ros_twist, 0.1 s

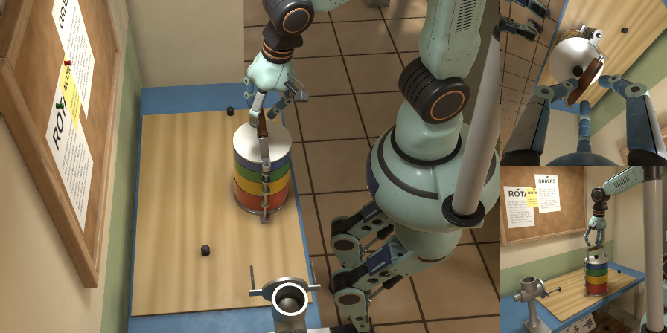R 352 118 290, 16 2 -99, 98 15 16, 41, tips 0 -19 150, 28 18 147, -27 18 147. Base. Camera 334 947 1095, 3 -64 -76, -100 -5 0

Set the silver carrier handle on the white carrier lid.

twist: {linear: {x: 0.131, y: 0.186, z: 0.045}, angular: {x: 0.00, y: 0.00, z: 0.00}}
gripper: {position: 0.057}
thumb: {thumb_x: 0.000, thumb_y: 0.025, thumb_z: -0.002}
index: {index_x: -0.014, index_y: -0.011, index_z: -0.010}
middle: {middle_x: 0.014, middle_y: -0.011, middle_z: -0.010}
cmd_vel: {linear: {x: 0.000, y: 0.000}, angular: {z: 0.00}}
